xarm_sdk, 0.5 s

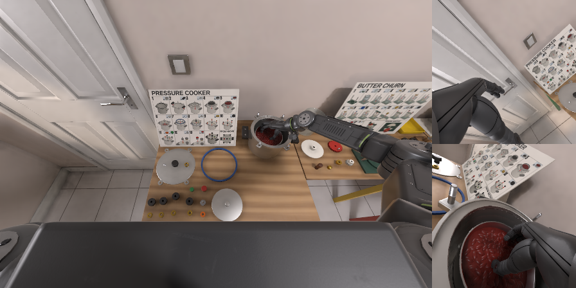R 543 -272 92, -8 10 -99, 72 70 1, 49, tips 15 26 105, 17 82 103, 4 94 99, -10 99 96, -24 97 79. L 304 442 543, 0 0 -100, -100 0 0, 81, tips 13 11 103, 20 -89 104, 5 -90 105, -9 -33 56, -18 -32 50. Base. Head 0 58. Camera 120 0 695, 53 0 -85, 0 -100 0
right.set_servo_cartesian([543.1, -272.2, 92.0, 179.2, -7.1, 134.2])
right.set_gripper_position(521)
right.move_thumb(15.3, 25.8, 104.9)
right.move_index(16.8, 82.0, 102.6)
right.move_middle(3.6, 93.7, 98.8)
right.move_ring(-9.8, 99.4, 96.5)
right.move_little(-23.5, 97.1, 78.7)
left.set_servo_cartesian([303.5, 442.4, 543.4, 179.9, -0.1, -90.0])
left.set_gripper_position(850)
left.move_thumb(12.7, 10.6, 103.2)
left.move_index(19.9, -88.9, 104.3)
left.move_middle(5.3, -89.6, 105.2)
left.move_ring(-8.7, -33.3, 55.7)
left.move_little(-18.4, -32.4, 50.5)
base.move(0.0, 0.0, 0.0)
head.move(-0.1, 58.0)

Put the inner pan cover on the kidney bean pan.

right.set_servo_cartesian([544.9, -270.8, 100.0, 177.9, -7.1, 134.3])
right.set_gripper_position(850)
right.move_thumb(13.1, -11.9, 102.3)
right.move_index(18.0, 90.4, 102.9)
right.move_middle(3.6, 91.0, 104.0)
right.move_ring(-10.7, 91.6, 102.0)
right.move_little(-23.9, 88.8, 84.4)
left.set_servo_cartesian([303.9, 442.2, 543.5, 179.9, 0.0, -90.0])
left.move_thumb(12.7, 10.4, 103.3)
left.move_index(19.9, -89.0, 104.3)
left.move_middle(5.4, -89.6, 105.2)
left.move_ring(-8.7, -33.4, 56.2)
left.move_little(-18.1, -32.3, 50.6)
base.move(0.1, 0.0, 0.0)
